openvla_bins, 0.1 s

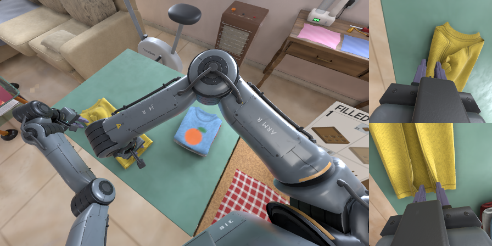R -220 120 578, -9 31 95, 64 -71 29, 29. L -523 0 631, -1 17 99, 64 -76 13, 24. Camera 1409, 0 -43 -90

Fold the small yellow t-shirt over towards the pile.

125 126 124 127 129 128 169 128 128 123 126 125 129 87
